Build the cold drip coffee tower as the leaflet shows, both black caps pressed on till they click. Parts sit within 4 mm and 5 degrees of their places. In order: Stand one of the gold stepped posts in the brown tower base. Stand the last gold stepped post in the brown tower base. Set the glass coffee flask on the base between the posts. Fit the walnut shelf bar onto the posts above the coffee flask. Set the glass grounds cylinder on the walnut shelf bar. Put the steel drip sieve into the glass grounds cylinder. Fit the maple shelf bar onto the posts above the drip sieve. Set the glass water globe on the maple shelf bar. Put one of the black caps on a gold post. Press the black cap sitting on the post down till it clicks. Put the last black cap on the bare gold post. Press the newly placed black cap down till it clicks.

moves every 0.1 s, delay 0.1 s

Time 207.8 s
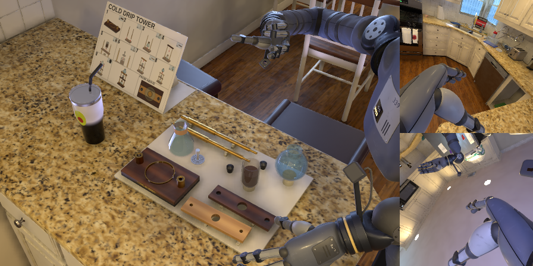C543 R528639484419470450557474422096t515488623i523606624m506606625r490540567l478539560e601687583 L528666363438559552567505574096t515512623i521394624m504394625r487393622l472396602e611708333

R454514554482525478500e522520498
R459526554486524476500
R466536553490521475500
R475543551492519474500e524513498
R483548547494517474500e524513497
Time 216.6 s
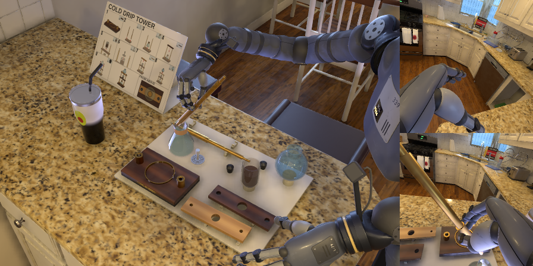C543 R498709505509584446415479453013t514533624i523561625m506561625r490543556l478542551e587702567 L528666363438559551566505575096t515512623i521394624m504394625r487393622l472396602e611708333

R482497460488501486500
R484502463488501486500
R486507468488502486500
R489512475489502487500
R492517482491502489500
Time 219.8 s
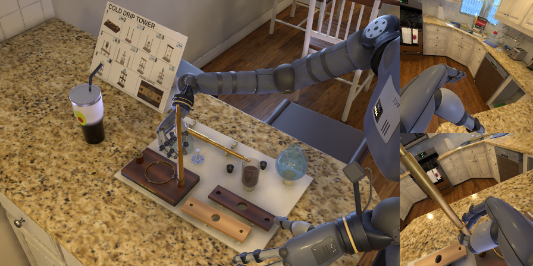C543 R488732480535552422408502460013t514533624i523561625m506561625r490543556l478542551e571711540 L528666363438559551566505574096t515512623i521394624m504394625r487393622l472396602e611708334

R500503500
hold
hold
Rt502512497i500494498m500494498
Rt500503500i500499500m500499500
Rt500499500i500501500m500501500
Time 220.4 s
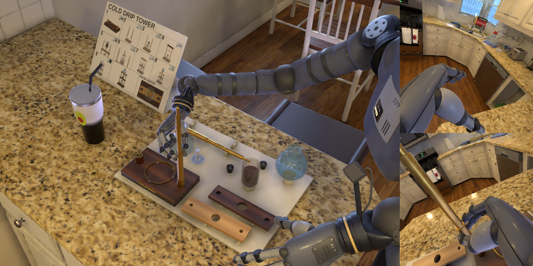C543 R488733480535552422408502460014t515532624i524561625m506561625r490543556l478542551e571711540 L528666363438559551566505574096t515512623i521394624m504394625r487393622l472396602e611708334

Rt500498500i499503500m500503500
Rt500497500i499504500m500504500
Rt500495500i500506500m500506500r500499501l500500501
Rt500495500i500505500m500505500r500498504l501498503
Rl501497504
Rr500499506l500499503
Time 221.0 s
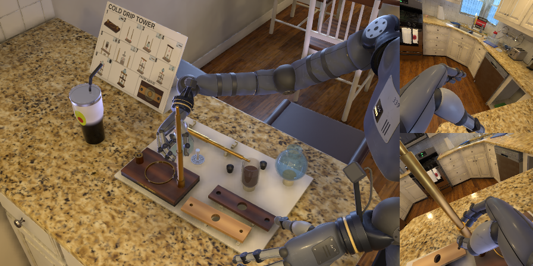C543 R488733480535552422408502460027t514526624i523568625m506568625r490542557l478541552e571711540 L528666363438559551566505574096t515512623i521394624m504394625r487393622l472396602e611708334

Rr500499505l500500502
Rr500499504l500500502
Rt501499500r500500502
Rr500500502l500500502
hold
Rl501500502
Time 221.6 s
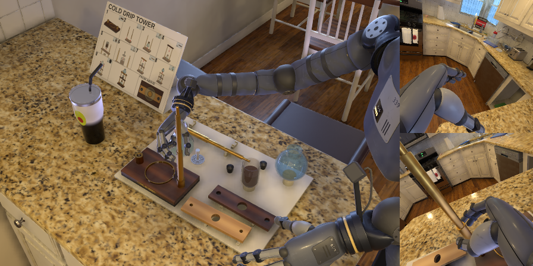C543 R488733480535552422408502460030t515524624i523569625m506569625r490540565l478540557e571711540 L528666363438559551566505574096t515512623i521394624m504394625r487393622l472396602e611708334

hold
R499498503t500501500
R495496512l500500501
R492494520
R493493526501500501500
R499495528502499503500
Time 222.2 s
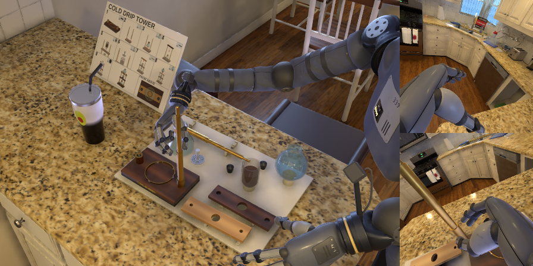C543 R485731486535553422408502460029t515525624i523569625m506569625r490540566l479539559e570709541 L528666363438559551566505575096t515512623i521394624m504394625r487393622l472396602e611708334

R510499526504499506500
R522504524507499509500
R531507525510499512500e535510533
R536509527511498513500e541508536
R537510527511498514500
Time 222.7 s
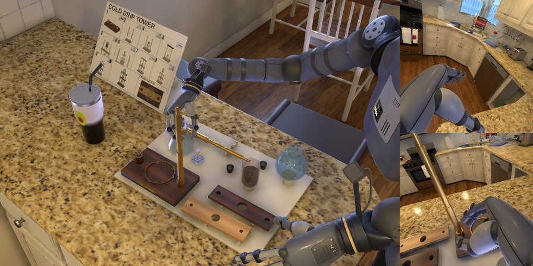C543 R495733501526568431409493458029t515525624i523569625m506569625r490540566l479540559e579710552 L528666363438559552567505574096t515512623i521394624m504394625r487393622l472396602e611708334

R535510527511498514500
R533510527511498514500
R532510525511498514500
R530510524512498514500
R527509523512498514500
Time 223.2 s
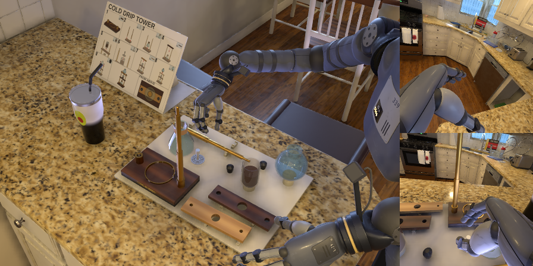C543 R513739516507586449415479452029t515525624i523569625m506569625r490540566l479539559e604711568 L528666363438559552567505574096t515512623i521394624m504394625r487393622l472396602e611708333

R524509522512498514500
R521509520512498515500
R517509518511498515500
R513509517511498514500
R508508515512498514500
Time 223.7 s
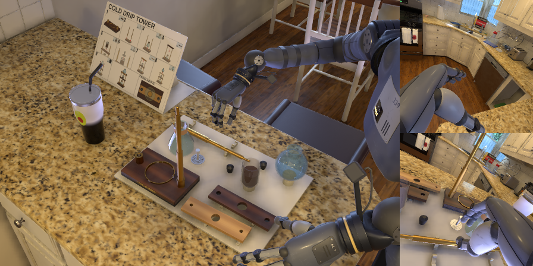C543 R524744528483594469424468444029t515525624i523569625m506569625r490540566l479539559e624706576 L528666363438559552567505574096t515512623i521394624m504394625r487393622l472396602e611708333

R504508512512498514500
R498507510512498514500
R492506507512499514500
R485505504512499515500
R480505500511498514500
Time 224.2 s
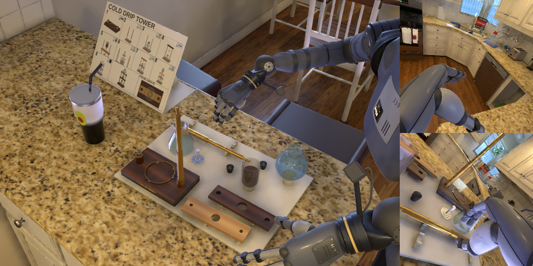C543 R522748534459591490435463433029t515525624i523569625m506569625r490540566l479539559e632707576 L528666363438559551567505574096t515512623i521394624m504394625r487393622l472396602e611708333

R475503497510498512500
R474504496508499510500
R478510496506500507500
R484516497504500505500
R492520498502500503500
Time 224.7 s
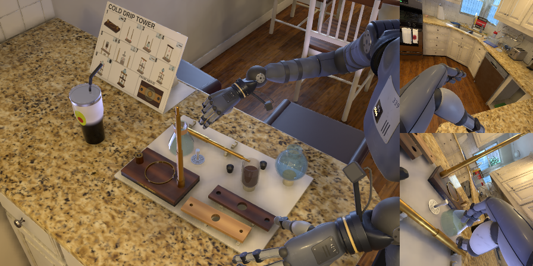C543 R509752533443582503444463426029t515525624i523569625m506569625r490540566l479540559e626714570 L528666363438559551566505575096t515512623i521394624m504394625r487393622l472396602e611708333

R497519499501500502500
R499511500
hold
hold
R500505500
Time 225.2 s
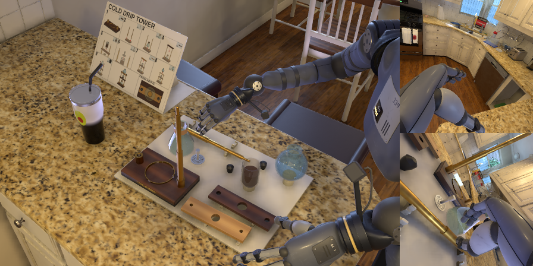C543 R507758533441580504445463425029t515525624i523569625m506569625r490540566l479540559e624717567 L528666363438559551566505574096t515512623i521394624m504394625r487393622l472396602e611708333

R500511500
R500515499
R500517500
R500515500
R500511500
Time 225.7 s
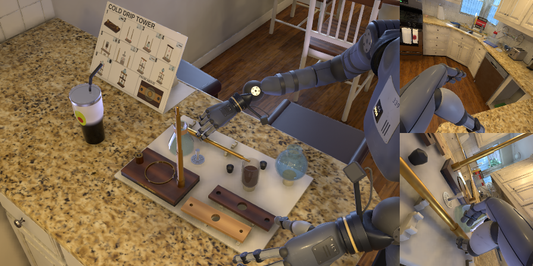C543 R507765533441580504445463425029t515525624i523569625m506569625r490540566l479540559e624718565 L528666363438559551566505575096t515512623i521394624m504394625r487393622l472396602e611708333

R500506500
hold
hold
Rt500503500i501496500m500495500
Rt500504500i501495500
Rt500504500i500495500m500495500
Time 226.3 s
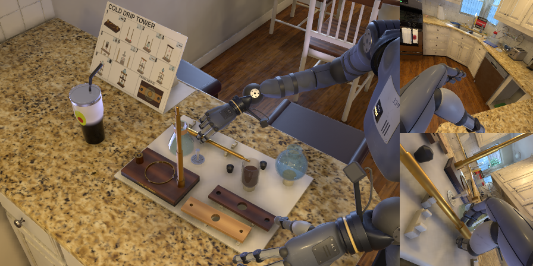C543 R507767533441580504445463425023t515527624i524565625m506565626r490540566l479540559e623719564 L528666363438559551566505574096t515512623i521394624m504394625r487393622l472396602e611708333

Rt500504500i500495500m500495500
Rt500503500i500495500m500495500
Rt500503500i500494500m500497500
Rt499500500i500498499
Rt500507498i499496498m500495498r500500499l500500499
Rt501515495i498493497m500492496r500500497l500500497
Rt502519493i498490496m500490495l501500497
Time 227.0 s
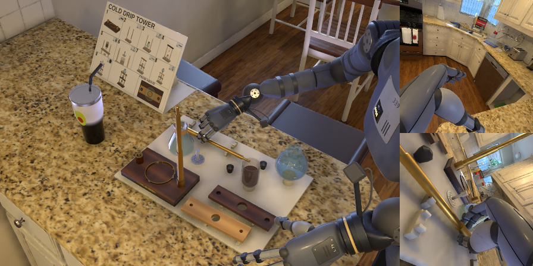C543 R507767533441580504445463425015t515531624i524561625m506561626r490540566l479540559e623719564 L528666363438559551566505575096t515512623i521394624m504394625r487393622l472396602e611708333

Rt502518494r500500497
Ri498489497m499490496r500500497l501501498
Ri498490497l500500498
Rr500500497l500500498
Rl500500498
R500498501r500501497l500501498
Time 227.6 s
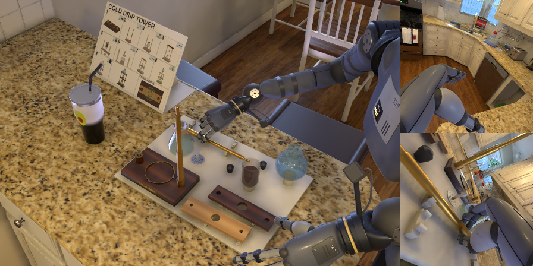C543 R507767533441580504445463425013t515532624i524560625m506561625r490540560l479540554e623719564 L528666363438559551566505574096t515512623i521394624m504394625r487393622l472396602e611708333

R501489501
R501479501
R503475501499500499500t502518494r500501499l500501498
R506477500498500499500
R510485501496501498500
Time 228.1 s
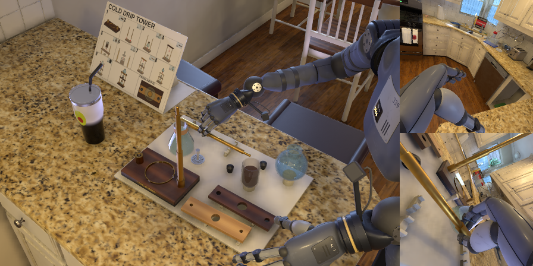C543 R508759533441581503444463426013t516532624i524560625m506560625r490541557l478541551e624717567 L528666363438559551567505574096t515512623i521394624m504394625r487393622l472396602e611708333

R513493503494503497500r499501499
R516495505491505495500
R515492506489506493500
R509488506487506492500
R501485506485507491500
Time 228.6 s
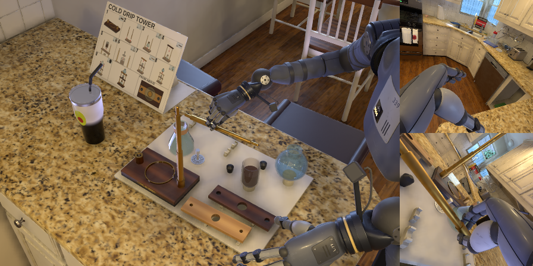C543 R515754535449586495435457437013t516532624i524560625m506560625r490542556l478542551e630713571 L528666363438559551567505574096t515512623i521394624m504394625r487393622l472396602e611708333

R492482506485507491500
R485479505485507491500
R478476505485508491500
R473475504485508491500
R469474503485507491500
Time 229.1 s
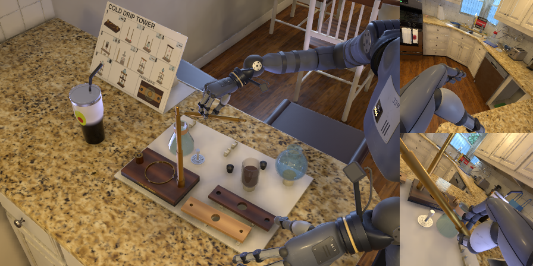C543 R509743537461589475420454460013t516532624i524560625m506560625r490542556l478542551e625711573 L528666363438559551566505575096t515512623i521394624m504394625r487393622l472396602e611708333

R465473502485507491500
R463473500485508491500
R463474498485508492500
R465477494486508492500t500519494r500501500
R466479491486508491500
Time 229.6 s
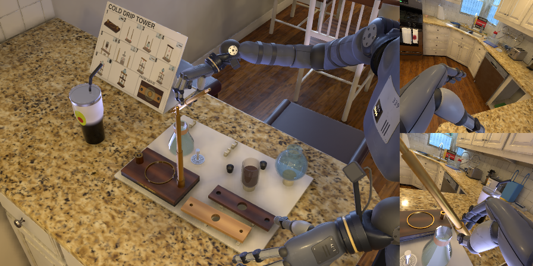C543 R488728536472583453409462487013t516532624i524560625m506560625r490542556l478542551e601710568 L528666363438559551566505575096t515512623i521394624m504394625r487393622l472396602e611708333

R467482488485508491500
R468484484485508492500
R470488480485507492500
R471489477485507492500
R472492474486508491500
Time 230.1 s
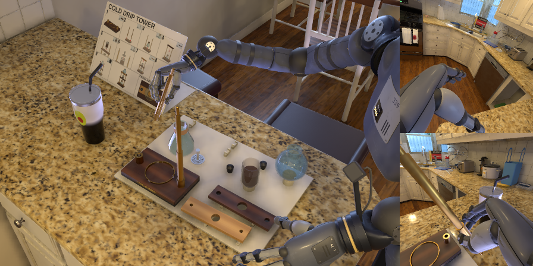C543 R470720526477571433403477509013t515532624i524560625m506560625r490543556l478542551e583708558 L528666363438559551566505575096t515512623i521394624m504394625r487393622l472396602e611708333

R473493471486508491500
R475496470486508492500
R478498470487507493500
R482502473489506494500
R486505478492505495500
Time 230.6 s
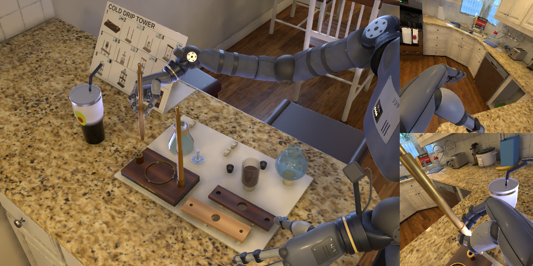C543 R458718511477557421403495524013t514532624i524560625m506560625r490543556l478542551e572707548 L528666363438559551566505575096t515512623i521394624m504394625r487393622l472396602e611708333

R491511486495503497500
R496515492497501498500t502519493
R499511498
R500503500
hold
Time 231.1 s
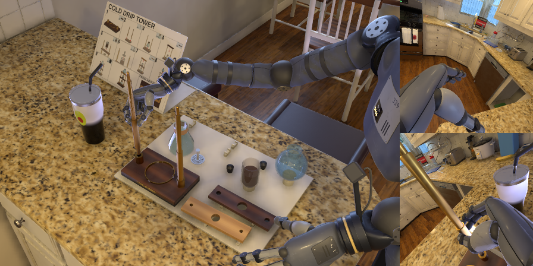C543 R454724506477552418404501528013t515532624i524560625m506560625r490543556l478542551e568708541 L528666363438559551567505574096t515512623i521394624m504394625r487393622l472396602e611708333

hold
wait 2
R500501500
R500503501
R500504501
R501505500
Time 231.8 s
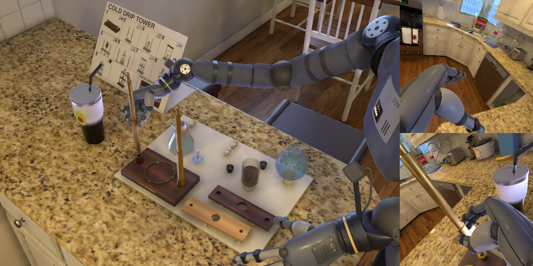C543 R454725506477552418404501528013t515532624i524560625m506560625r490543556l478542551e568708541 L528666363438559551566505574096t515512623i521394624m504394625r487393622l472396602e611708333

R501506500
R500505500
R500505500
R500505500
R501505500t503519493m500492496
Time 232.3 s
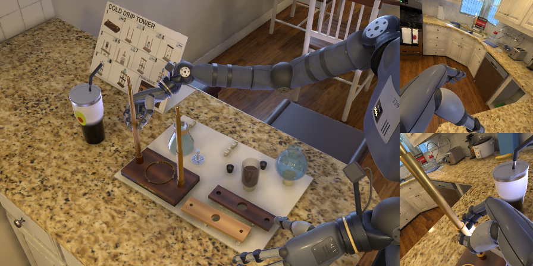C543 R454728506477552418404501528013t515532624i524560625m506560625r490543556l478542551e568709540 L528666363438559551566505574096t515512623i521394624m504394625r487393622l472396602e611708333

R501504500
R500505500
R500505500
R500505500
R501505500
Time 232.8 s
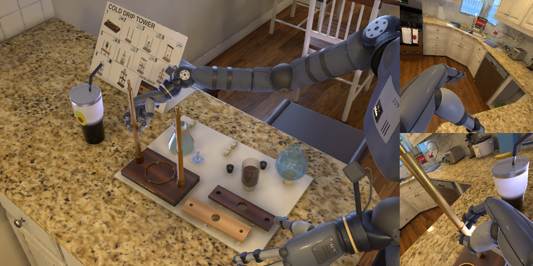C543 R454731506477552418404501528013t515532624i524560625m506560625r490543556l478542551e569709539 L528666363438559551566505574096t515512623i521394624m504394625r487393622l472396602e611708333

R501505500
R500505500
R500503500
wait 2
Rt502513496i499494498m499494498
Rt500503500i500499500m500499500
Rt500499500i500501500m500501500
Rt500498500i500502500m500502500
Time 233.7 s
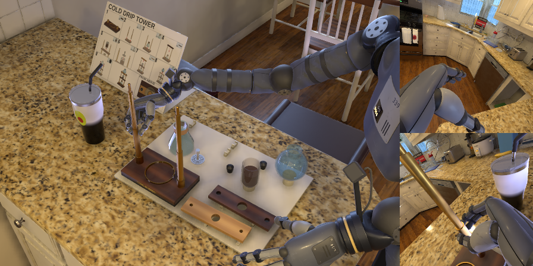C543 R454733506477552418404501528015t515531624i524561626m506561626r490543556l478542551e569710538 L528666363438559551566505574096t515512623i521394624m504394625r487393622l472396602e611708333

Rt500497500i500503500m500503500
Rt500495500i500506500m500506500r500500501l500500501
R500499500t500495500i500507500m500506500r500499502l500498504
Ri500505500r500498506l500499503
Rm500502500r500499504l501498505
Rl501500503
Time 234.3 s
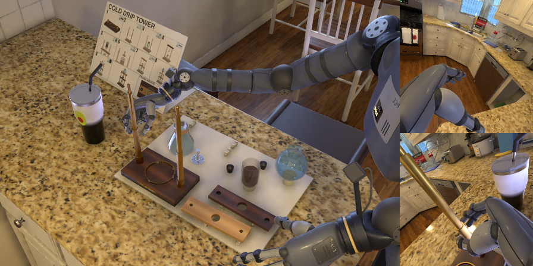C543 R454733506477552418404501528029t515525624i524569626m506568626r490542559l478540554e569710538 L528666363438559551566505574096t515512623i521394624m504394625r487393622l472396602e611708333

Rr500500502l500500503
Rl500500502
Rr500500502
Rr500500502l501500501
R501500501t500497500i500503500m500504500r500500502l501500501
R502498508t500488500i500512500m500512500
R505495517t500481500i500519500m500519500r500499501l500499501
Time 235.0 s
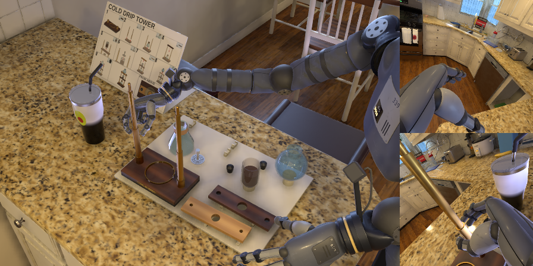C543 R454733506477552418404501528031t515524624i524570626m506570626r490541565l479540559e569710538 L528666363438559551566505574096t515512623i521394624m504394625r487393622l472396602e611708333

R509492525501500500500t500483500i500517500m500517500r500499501
R514492529502500500500
R523494527505500499500
R531496523508500498500e528504532
R538497520511500497500
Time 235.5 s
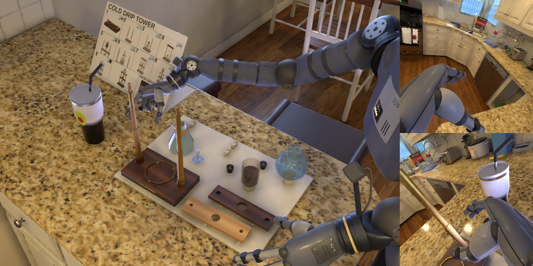C543 R461730519477556420404500528072t515504624i524591626m506591626r490540566l478539560e575711547 L528666363438559551567505574096t515512623i521394624m504394625r487393622l472396602e611708333

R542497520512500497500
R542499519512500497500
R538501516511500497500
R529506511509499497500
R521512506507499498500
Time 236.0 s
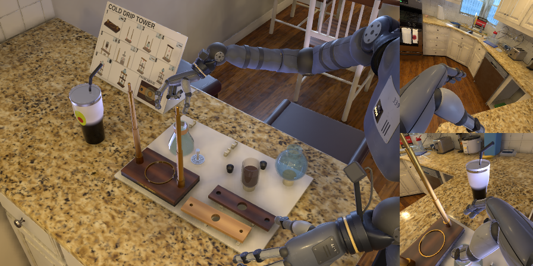C543 R482730529479573435404499530073t515503624i524591626m506591626r490540566l478539560e594710565 L529666363438559552567505574096t515512623i521394624m504394625r487393622l472396602e611708333

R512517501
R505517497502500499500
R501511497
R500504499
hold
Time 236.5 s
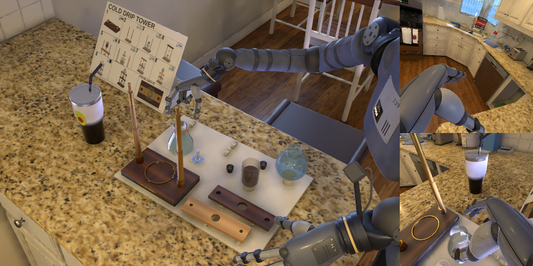C543 R489737530482578440404500529073t515503624i524591626m506591626r490540566l478539560e600711567 L528666363438559551566505575096t515512623i521394624m504394625r487393622l472396602e611708333

R500500500
R499500500
R493500504497500501500
R487501508494499502500
R484502510493499502500
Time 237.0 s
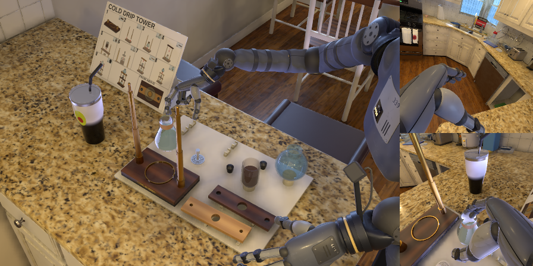C543 R487737531481576438404500529073t515503624i524591626m506591626r490540566l478539560e598711566 L529666363438559551566505574096t515512623i521394624m504394625r487393622l472396602e611708333

R485502510493500501500
R491500506
hold
hold
R501500500
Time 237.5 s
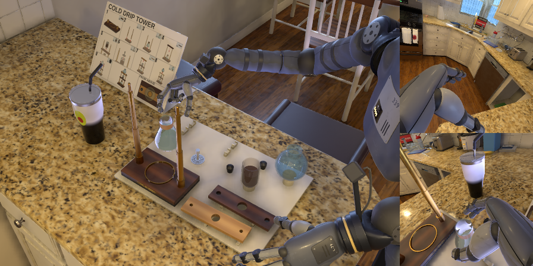C543 R482738534480571432404500528073t515503624i524591626m506591626r490540566l478539560e595711564 L528666363438559551567505574096t515512623i521394624m504394625r487393622l472396602e611708333

hold
R497501502
R492500504
R489500505
R489500506
